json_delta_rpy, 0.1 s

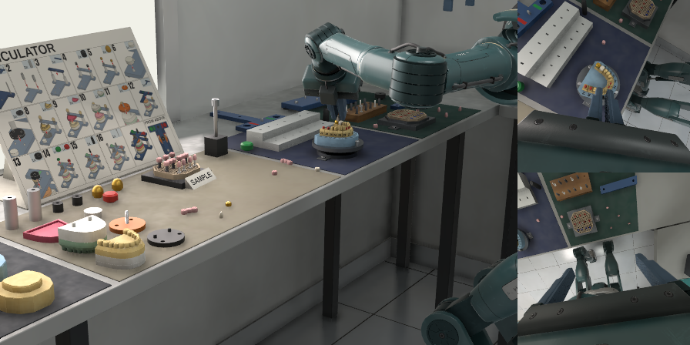R 325 -135 291, 0 0 -100, 0 -100 0, 110. L 389 286 100, 17 -56 -81, -96 -30 0, 7. Base. Camera -544 1789 553, 57 -76 -31, -80 -61 0

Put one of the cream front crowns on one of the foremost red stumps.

{"left": {"position": {"x": -0.5, "y": -7.1, "z": -1.0}, "rotation": {"roll": 0.1, "pitch": 0.1, "yaw": -2.0}, "grip": 0.07}}
